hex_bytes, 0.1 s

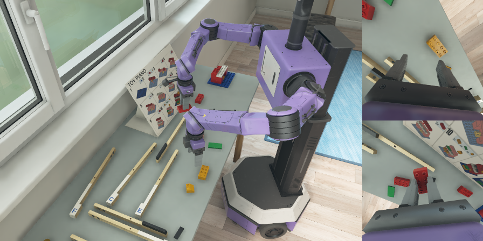R 8 893 1125, -1 100 -1, -32 0 95, 24. L 47 952 852, 0 100 0, 31 0 -95, 70. Base. Camera 1763, -1 66 75, 100 1 0

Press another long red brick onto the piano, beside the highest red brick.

7759528098017ED9A4FED800800800800800800407800800800
